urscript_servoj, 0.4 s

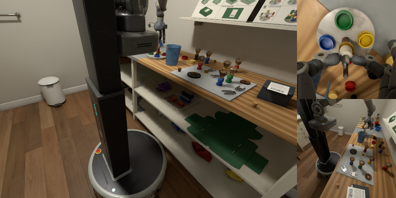R joints -23 55 30 77 -47 65 2, 553 438 974, 0 0 -100, 77 64 0, 21, tips 0 -24 158, 30 96 176, 0 20 160, -30 98 175. Torso joints 863. Base. Camera -251 -608 1226, 47 69 -55, 84 -55 3
servoj([-0.4054, 0.9555, 0.5229, 1.3512, -0.8263, 1.1327, 0.0390])
rq_move(220)
set_thumb([0.000, -0.024, 0.158])
set_index([0.030, 0.096, 0.176])
set_middle([0.000, 0.020, 0.160])
set_ring([-0.030, 0.098, 0.175])
set_torso([0.863])
set_base([0.000, 0.000, 0.0000])

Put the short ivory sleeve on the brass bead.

servoj([-0.4058, 0.9532, 0.5231, 1.3500, -0.8258, 1.1366, 0.0366])
rq_move(202)
set_thumb([0.000, -0.030, 0.158])
set_index([0.030, 0.098, 0.175])
set_middle([0.000, 0.027, 0.160])
set_ring([-0.030, 0.101, 0.174])
set_base([0.000, 0.000, -0.0006])
